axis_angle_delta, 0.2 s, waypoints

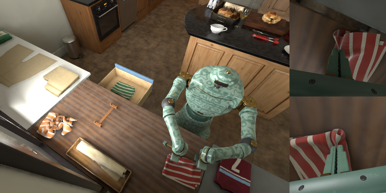R 679 -64 838, 0 0 -100, -99 -16 0, 2. L 648 89 871, 0 1 -100, 99 16 0, 2. Base. Camera 1019 -119 1920, -51 -28 -81, -50 87 2

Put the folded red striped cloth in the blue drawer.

right position: -0.3 -0.1 -0.1; rotation: -0.09 -0.98 0.15 0.1; gripper: 0.3
left position: -0.5 -0.1 -0.6; gripper: 0.0
base: 0.0 0.0 0.0
